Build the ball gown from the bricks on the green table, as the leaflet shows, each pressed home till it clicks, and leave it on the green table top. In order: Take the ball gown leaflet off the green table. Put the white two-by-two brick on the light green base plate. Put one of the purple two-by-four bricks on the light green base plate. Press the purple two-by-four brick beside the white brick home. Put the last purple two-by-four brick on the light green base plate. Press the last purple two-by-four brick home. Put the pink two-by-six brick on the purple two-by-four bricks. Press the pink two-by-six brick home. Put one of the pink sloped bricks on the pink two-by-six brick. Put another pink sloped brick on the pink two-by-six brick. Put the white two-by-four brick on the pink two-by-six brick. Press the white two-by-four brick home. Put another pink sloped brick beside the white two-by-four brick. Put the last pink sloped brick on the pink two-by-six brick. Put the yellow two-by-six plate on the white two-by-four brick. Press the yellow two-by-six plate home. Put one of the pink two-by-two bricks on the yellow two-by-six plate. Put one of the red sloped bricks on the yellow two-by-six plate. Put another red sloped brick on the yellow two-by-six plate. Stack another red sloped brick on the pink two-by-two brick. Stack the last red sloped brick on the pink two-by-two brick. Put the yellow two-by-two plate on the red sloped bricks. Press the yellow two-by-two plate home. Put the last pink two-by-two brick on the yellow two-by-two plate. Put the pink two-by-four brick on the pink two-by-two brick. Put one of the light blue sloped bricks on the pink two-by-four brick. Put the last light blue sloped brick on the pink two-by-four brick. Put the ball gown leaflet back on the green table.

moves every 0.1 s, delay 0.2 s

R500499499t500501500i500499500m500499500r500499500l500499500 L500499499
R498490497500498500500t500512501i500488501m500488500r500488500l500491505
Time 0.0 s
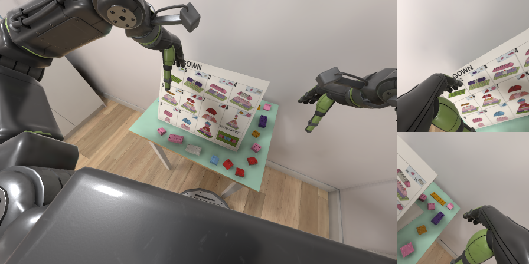C558 R583579317500600501525499597096t515488623i521606624m504606625r487607622l472604602e628567249 L482563342500600500475500403096t515512623i521394624m504394625r487393622l472396602e402538315 E515558

R495476494500496500500t500511501i500487501l500492504e503484503
R486472484500487500500t500514501i500487501m500488500r500489500e505480498 L499499499
R474478470500474500500t500513500i500488500m500488500r500489500l501490504e506487489
R472490467500471500500t500512500i500489500m500488500r500488500l500491502e506496484
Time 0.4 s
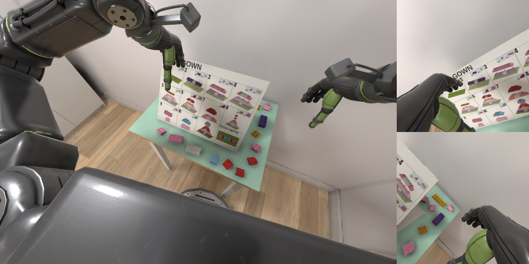C558 R579570312500600500510500599075t515502624i521591626m504593625r487594622l472594608e629561249 L482563342500600500475500403096t515512623i521394624m504394625r487393622l472396602e402538315 E515558

R479503474500478500500t500504500i500500499m500499500r500493500l500495501
R488508485500487501500t501514499i500495499m500497499r500495500l500495500
R495504494t500504500i500497500m500498500
Rt501514499i500490500m500493500l500498500
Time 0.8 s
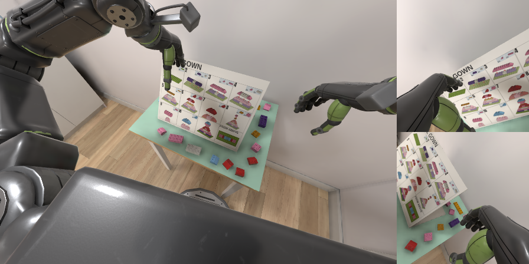C558 R571571303500600501483499599060t515511624i521585625m504587625r488584622l473586609e631561243 L482563343500600500475500403096t515512623i521394624m504394625r487393622l472396602e402538315 E515558

Rt499500500i500498500m500499500r500499500
Rt499495500i500501500m500498500
Ri500504500
Rm500499500
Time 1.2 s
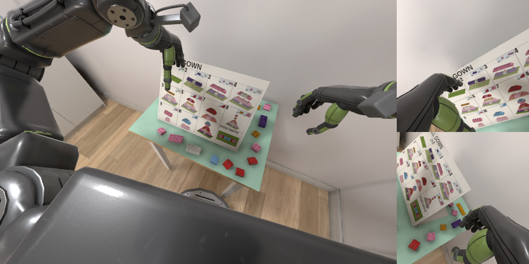C558 R571571303500600501482499598048t515518624i521579625m504582625r488582622l473584609e631561243 L482563343500600500475500403096t515512623i521394624m504394625r487393622l472396602e402538315 E515558

hold
R499498499
hold
hold
hold
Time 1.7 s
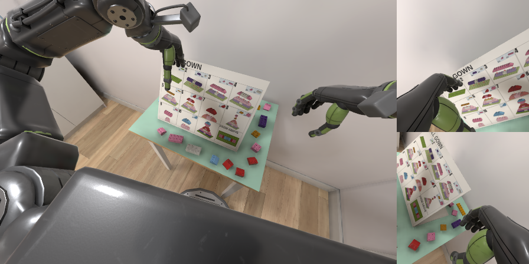C558 R571571303500600500482500598054t514513624i521581625m504581625r488582622l473584609e631561243 L482563343500600500475500403096t515512623i521394624m504394625r487393622l472396602e402538315 E515558

R499500498
R497501498499500502500
R494503497497500504500
R490505495496500507500e501500496
R486506493495501511500e502500492
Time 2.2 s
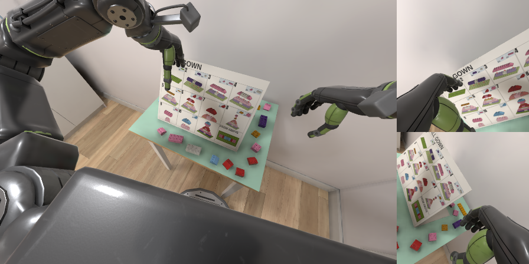C558 R570572302497600498482501598054t514513624i521581625m504581625r488582622l473584609e631562243 L482563343500600500475500403096t515512623i521394624m504394625r487393622l472396602e402538315 E515558

R482507491493501515500e502501490
R478508489491502519500e502502488
R476507487489504521500e502502487
R473504485487506524500e502502486
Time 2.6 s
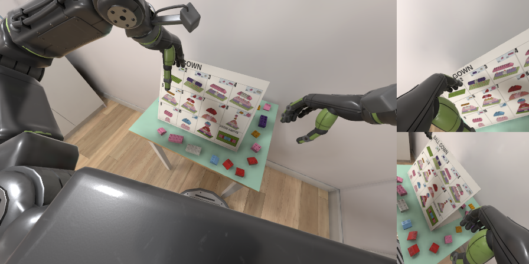C558 R561576298475596488483508598054t514512624i521581625m504581625r488582622l473584609e632562239 L482563343500600500475500403096t515512623i521394624m504394625r487393622l472396602e402538315 E515558

R471501485484508528500e502501484
R471497486481510531500e503501481
R473491488478512533500e502500482
R476486492475515535500e502498481
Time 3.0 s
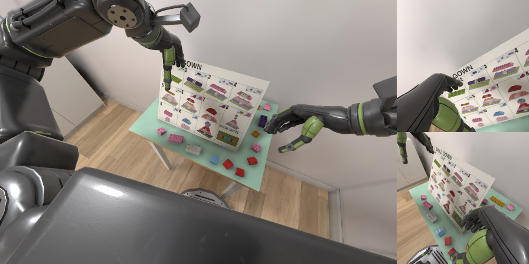C558 R546575290432567470488530595054t514512624i521581625m504581625r488582622l473584609e633563232 L482563343500600500475500403096t515512623i521394624m504394625r487393622l472396602e402538315 E515558

R480480498473519537500e502497479
R486473507470522539500e501497482
R494467517468524541500e501497485
R502461527467525543500e501497490
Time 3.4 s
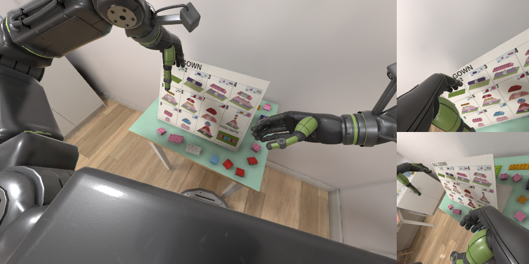C558 R537565290404514475488558580054t514512624i521581625m504581625r488582622l473584609e633562225 L482563343500600500475500403096t515512623i521394624m504394625r487393622l472396602e402538315 E515558

R510455535465526546500e499498498
R520453541465524548500e500499502
R528456543464522550500
R536463544463521552500
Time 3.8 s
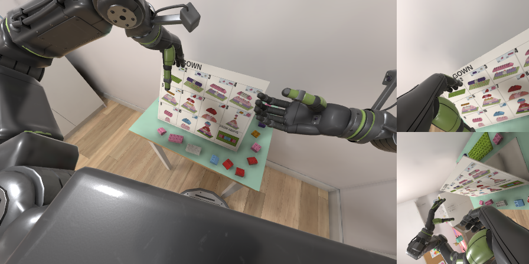C558 R541544307418448522464579550054t514512624i521581625m504581625r488582622l473584609e634561223 L482563343500600500475500403096t515512623i521394624m504394625r487393622l472396602e402538315 E515558

R541474541464519554500
R544487539464517555500
R545500534465516555500
R543510529465516556500e499500511
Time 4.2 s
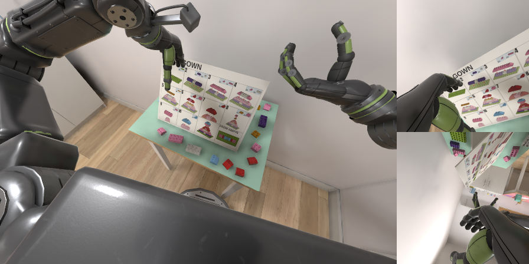C558 R561532328483436575418552526054t514512624i521581625m504581625r488582622l473584609e634561226 L482563343500600500475500403096t515512623i521394624m504394625r487393622l472396602e402538315 E515558

R537519522467515554500e500497510
R532524516470516553500e499497512
R525529509472517550500e499498512
R518531503473517548500e500497511
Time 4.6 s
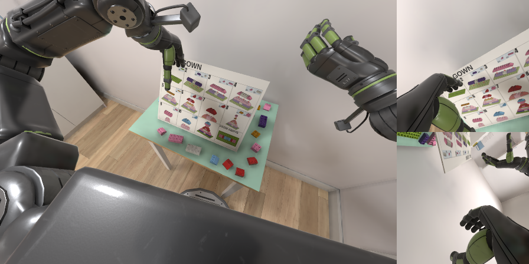C558 R580542340536493593407491536054t514512624i521581625m504581625r488582622l473584609e633560231 L482563343500600500475500403096t515512623i521394624m504394625r487393622l472396602e402538315 E515558

R512531497475518545500e499496512
R507530492476518541500e499496511
R503529488477519538500e499496511
R500527485479520534500e498496512
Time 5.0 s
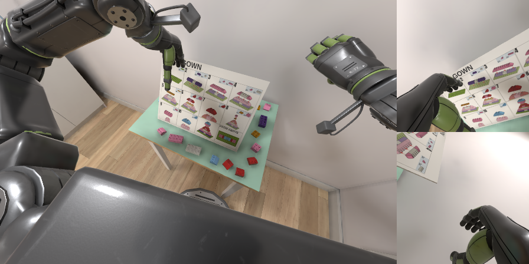C558 R587560339540562567445457572054t514512624i521581625m504581625r488582622l473584609e633559236 L482563343500600500475500403096t515512623i521394624m504394625r487393622l472396602e402538315 E515558

R497524483480520530500e498496512
R496520481481519525500e498496511
R496516480483518521500e498495509
R496513481485517518500e498495508
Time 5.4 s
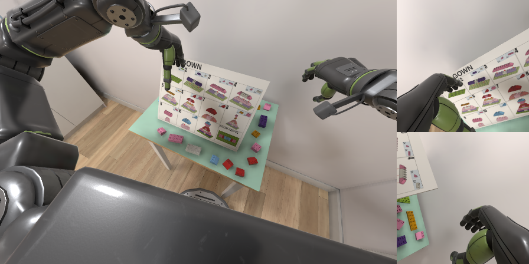C558 R586571331523590537483466592054t514512624i521581625m504581625r488582622l473584609e632557240 L482563342500600500475500403096t515512623i521394624m504394625r487393622l472396602e402538315 E515558

R496511481486516515500e498496508
R496508483487514511500e499497508
R496506485489511509500e498496507
R497504487492509507500e499496503
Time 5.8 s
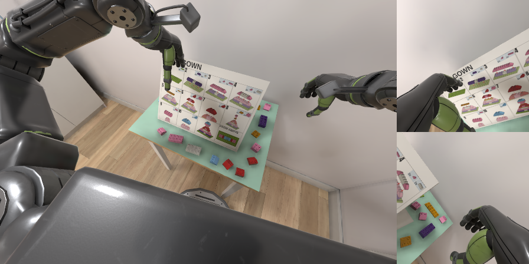C558 R584577322507599512512487598054t514512624i521581625m504581625r488582622l473584609e632555243 L482563342500600500475500403096t515512623i521394624m504394625r487393622l472396602e402538315 E515558

R498503489494508504500
R499501492495506503500
R499500495
hold
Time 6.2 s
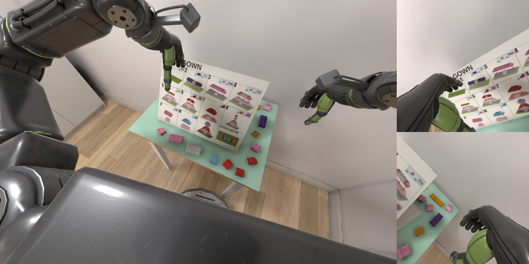C558 R583579317500600501525499597054t514512624i521581625m504581625r488582622l473584609e632555244 L482563342500600500475500403096t515512623i521394624m504394625r487393622l472396602e402538315 E515558

R500499499500500500500
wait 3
Li501500500r500507501l500501500
Li502500500m501500500r500533498l502518507
Lm502500500r502561474l505549500
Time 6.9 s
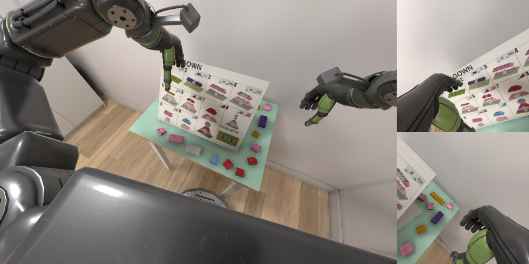C558 R583579317500600501525499597054t514512624i521581625m504581625r488582622l473584609e632555244 L482563342500600500475500403096t515512623i521394624m504394625r488394622l472396602e402538315 E515558

Li502500500r502555453l507563475
R499499499 Lr504532452l505544455
Lr502506471l503516461
Lr500501491l501501481
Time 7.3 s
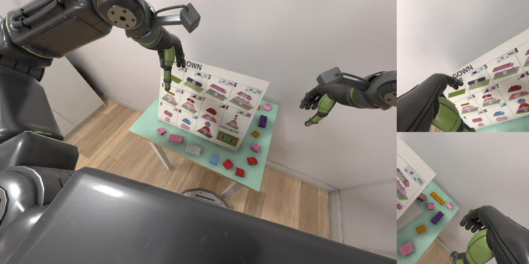C558 R583579317500600501525499597054t514512624i521581625m504581625r488582622l473584609e632555244 L482563342500600500475500403096t515512623i524395624m506394625r490459580l478461582e402538315 E515558

Lr500500494l501500493
L502495501499500500500t500490501i500514501m500511500l501500495
L506486504497501501500t500488501i500515501m500512500
L515482512494503502500t500487501i500513500m500512500
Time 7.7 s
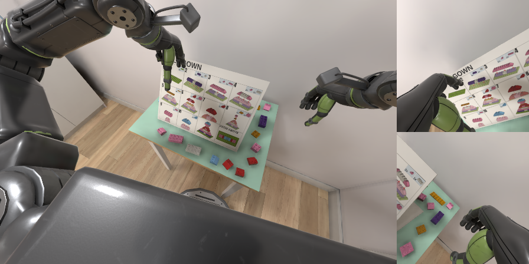C558 R583579317500600501525499597054t514512624i521581625m504581625r488582622l473584609e632555244 L482563343500600500475499403096t515510624i524398625m506396625r490460567l479461561e403538315 E515558

L529485524488506503500t500488500i500509500m500512500
L539492532484507505500t500494500i500505500m500510500
L542499534483507506500t500495500i500504500m500505500
L541504533483507506500i500501500
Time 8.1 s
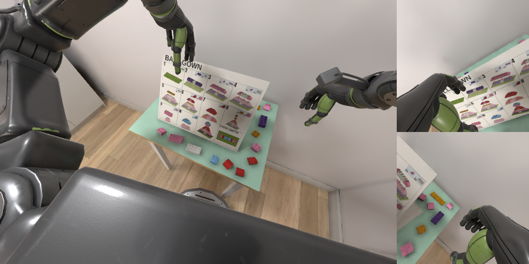C558 R583579317500600501525499597054t514512624i521581625m504581625r488582622l473584609e632555244 L493557352494598483468482407066t515495624i524414626m506413625r490460566l479461559e419534324 E515558

L537507530485507506500t500490500i500504500m500503500r500500499l500500499
L532509526487506506500t500498500i500501500m500501500r500499500l501500500
L524513519491505504500t500491500i500505500m500506499r500500499l500500499
L514516512495503502500t500502500i500499500m501500500r500500501l500500501
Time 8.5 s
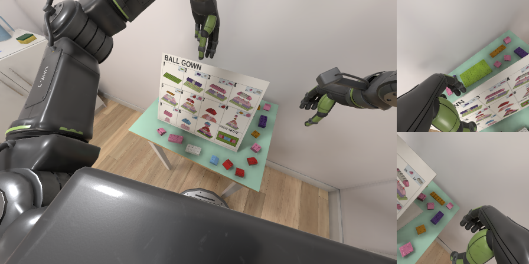C558 R583579317500600501525499597054t514512624i521581625m504581625r488582622l473584609e631555244 L509560365482590460462456418057t515488624i524417625m506416625r490460565l479461559e446532329 E515558

L505512506498501501500
hold
L499500499m500499500
Lt500501500
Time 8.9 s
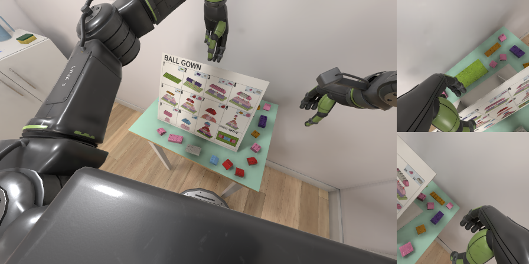C558 R583579317500600501525499597054t514512624i521581625m504581625r488582622l473584609e631555244 L513564368479587456461451422059t515490624i524416625m507416625r490460566l479461560e454533329 E515558

hold
hold
L498499499
L497498499
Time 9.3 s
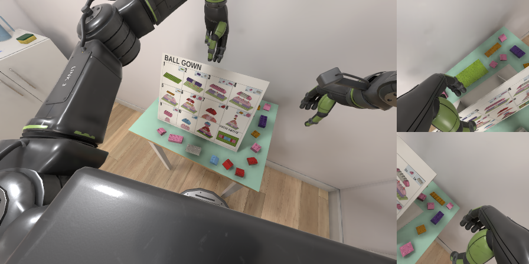C558 R583579317500600501525499597054t514512624i521581625m504581625r488582622l473584609e631555244 L513564368479588457461452421059t515490624i524416625m507416625r490460566l479461560e454533329 E515558

hold
hold
hold
L496504500500499500500t500495500i500505500m500505500
L493510499
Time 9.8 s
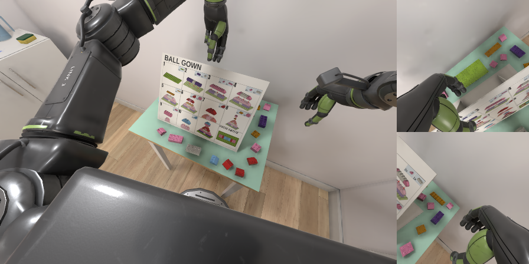C558 R583579317500600501525499597054t514512624i521581625m504581625r488582622l473584609e631555244 L513564368479588457461452421059t515490624i524416625m507416625r490460566l479461560e453533329 E515558

L491513497500499500500i500505500m500505500
L493513495t500496500i500505500m500505500e488505501
L495513494t500496500i500505500m500505500
L496512493t500496500i500505500m500505500
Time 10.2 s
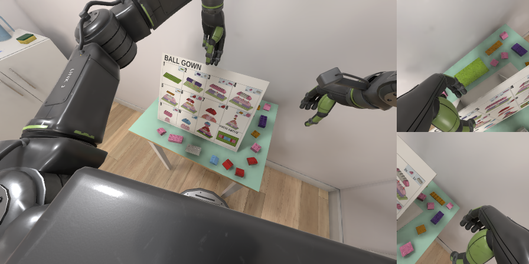C558 R583579317500600501525499597054t514512624i521581625m504581625r488582622l473584609e631555244 L510569367479588456462452421050t515486624i524421625m507421625r490460566l479461560e449536330 E515558

L495512493t500496500i500505500m500505500
L495510493t500496500i500505500m500505500
L497505495t500496500i500505500m500505500
L499501498t500496500i500505500m500505500
